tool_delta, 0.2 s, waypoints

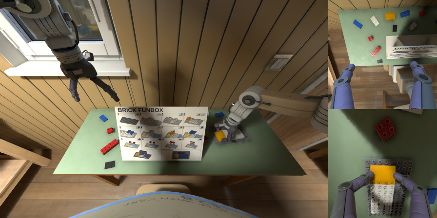R 342 589 321, 1 100 2, -15 -2 99, 45, tips 0 -28 145, 0 33 145. L -253 279 305, 0 100 0, 100 0 0, 126, tips 0 75 146, 0 -74 147. Base. Head 0 48. Camera 623, 0 74 67, 100 0 0

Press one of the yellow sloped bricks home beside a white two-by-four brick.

R500500500502501500485t500510498i500487499 L502502500500500500500 B500500500 E500501
